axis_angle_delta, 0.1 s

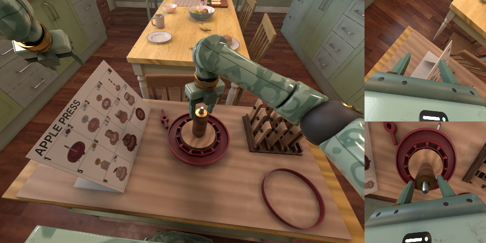R 520 -14 202, -2 1 -100, 50 -87 -1, 59. L 557 424 334, 52 24 -82, 43 -90 1, 72. Base. Head 7 52. Camera 161 9 598, 62 7 -78, 12 -99 0

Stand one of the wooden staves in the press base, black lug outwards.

right position: 0.0 -0.1 1.1
left position: 0.0 0.0 0.0
base: 0.0 0.0 0.0
